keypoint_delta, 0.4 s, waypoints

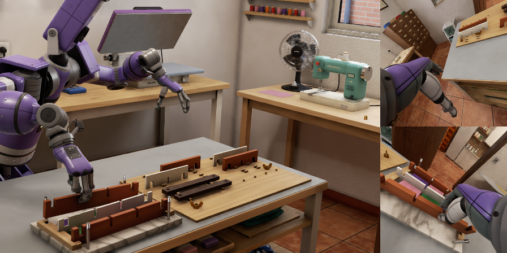R -260 575 1330, 2 100 0, 70 -2 -72, 6, tips 15 36 124, 24 57 125, 6 57 125, -10 42 56. L -51 533 2161, 0 100 0, -98 0 21, 96, tips 15 12 123, 21 -106 124, 4 -106 125, -13 -107 122. Base. Camera 654, 1 27 96, 100 -4 0

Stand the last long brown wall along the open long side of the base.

R500503500504500496496500504t502520492i498490496m500492496r500500500 L500500500500501500500500500 B500500500
